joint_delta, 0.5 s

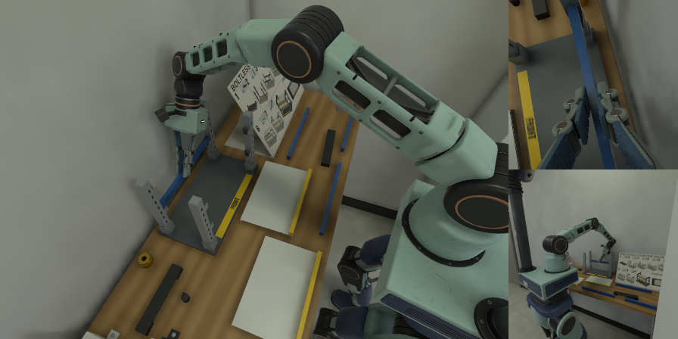R joints 3 62 -6 60 36 71 60, 657 69 936, -7 49 -87, 99 14 0, 11. Torso joints 417. Base. Camera 216 395 1564, 33 -53 -79, -87 -50 -3

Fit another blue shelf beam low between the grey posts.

R500511502500501490495489 B500500500
